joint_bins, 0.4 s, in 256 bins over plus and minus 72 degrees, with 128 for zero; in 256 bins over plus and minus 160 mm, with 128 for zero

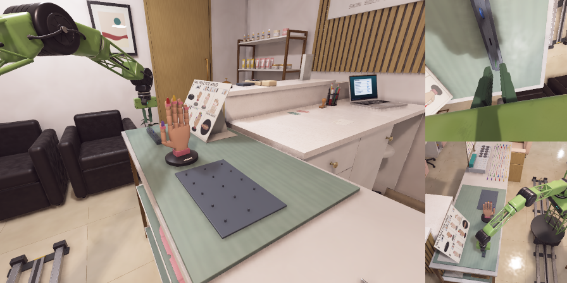R joints -19 65 49 0 66 -42, 1084 355 72, 0 0 -100, -88 48 0, 16. Torso joints 690. Base. Camera 399 -492 362, 79 49 -37, 52 -85 -3

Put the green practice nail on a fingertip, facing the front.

128 129 129 128 126 128 39 128 128 128 128
